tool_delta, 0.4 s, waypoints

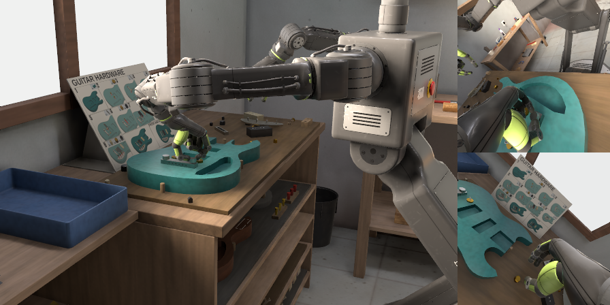R 96 311 1632, 0 100 0, -96 0 29, 27, tips 15 26 124, 24 68 125, 6 68 125, -10 40 66, -21 39 60. L -92 425 1309, 0 100 0, -87 0 -49, 6, tips 18 -32 107, 18 -61 108, 7 -45 63, -10 -43 56, -22 -42 51. Base. Camera 496, 0 29 96, 100 -1 0

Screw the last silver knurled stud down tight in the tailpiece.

R499500500500500500501t500500500i500500500m500500500r500500499l500500500 L501497500500500583494t500492496i502509495m500500500r500500500l500500500 B500500500
